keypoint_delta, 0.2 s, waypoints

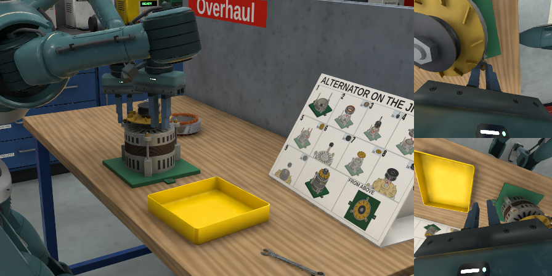R -105 359 1206, 0 100 0, -88 0 48, 18. L -221 415 1435, 0 100 1, -100 0 -2, 14. Base. Camera 547, 0 31 95, 100 -1 0

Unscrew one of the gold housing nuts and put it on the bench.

R500500500 L500500500503500514497500483 B500500500
